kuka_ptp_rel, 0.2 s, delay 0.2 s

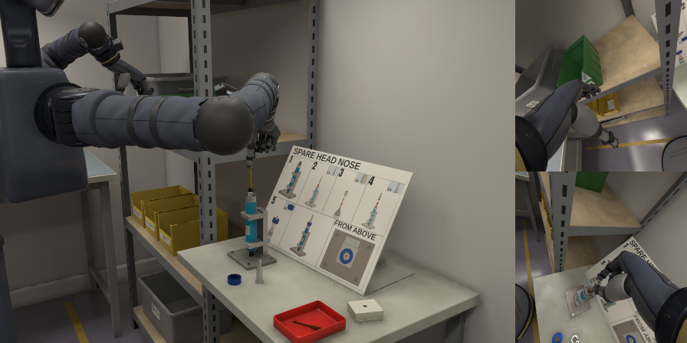R joints 94 79 -87 116 101 -58 7, 471 -274 269, -11 18 -98, 85 53 0, 0, tips 15 35 125, 16 57 126, 6 44 69, -10 41 61, -21 40 55. L joints 115 45 -75 135 88 -101 89, 385 126 389, 0 0 -100, -100 0 0, 96, tips 15 12 123, 21 -106 124, 4 -106 125, -13 -107 122, -28 -104 102. Torso joints 675. Base. Camera -326 -1102 532, 68 69 -25, 71 -71 -1

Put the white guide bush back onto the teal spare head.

R: PTP_REL {A1 -1.03, A2 0.10, A3 -0.40, A4 -0.18, A5 -0.44, A6 1.13, A7 -0.62}
L: PTP_REL {A1 0.02, A2 -0.06, A3 -0.01, A4 -0.01, A5 0.01, A6 -0.02, A7 0.05}
